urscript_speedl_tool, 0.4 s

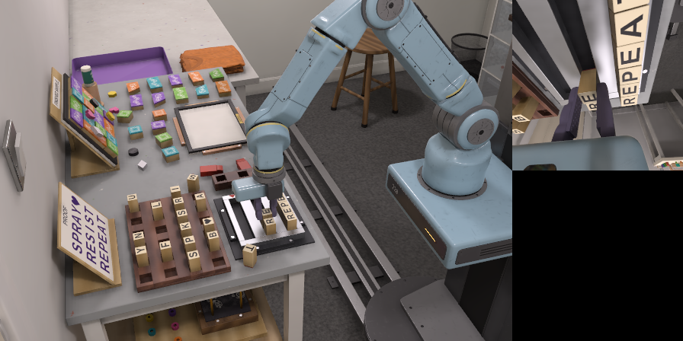R 10 757 905, 2 100 -7, 96 0 28, 20. Base. Camera 794, -2 58 81, 100 3 0

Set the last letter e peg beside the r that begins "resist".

speedl(in_tool([-0.008, 0.002, 0.014, 0.00, 0.00, 0.00]), a=5)
rq_move(130)
set_base([0.000, 0.000, 0.000])
